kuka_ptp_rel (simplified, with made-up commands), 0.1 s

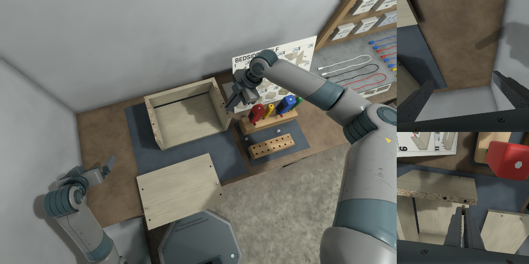R joints 68 54 -77 89 93 -75 -59, 632 -328 1058, 0 31 -95, -100 0 0, 6. L joints 10 3 1 129 4 -103 2, 572 256 1038, 57 0 -82, 0 100 0, 128. Torso joints 921. Base. Camera 301 -80 1810, 33 -11 -94, -32 -95 0

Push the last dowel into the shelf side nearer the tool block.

R: PTP_REL {A1 -0.25, A2 -0.08, A3 -0.05, A4 -0.19, A5 -0.03, A6 0.18, A7 -0.43}
R: GRIP(0.0)
